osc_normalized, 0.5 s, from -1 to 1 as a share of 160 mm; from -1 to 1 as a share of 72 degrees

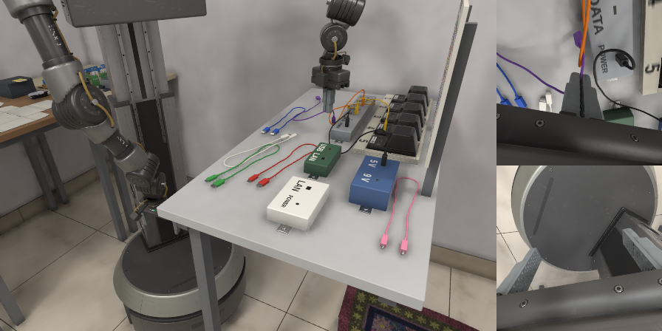R 130 -71 506, -20 6 -98, -76 -64 11, 110. L 359 452 886, 1 0 -100, 100 5 1, 2. Base. Camera 1084 -253 1239, -76 43 -48, 51 86 -4

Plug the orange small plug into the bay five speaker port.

[0.000, 0.000, 0.000, 0.000, 0.000, 0.000, -1.00, 0.009, 0.003, 0.132, 0.000, -0.001, -0.013, 1.00, 0.000, 0.000, 0.000]
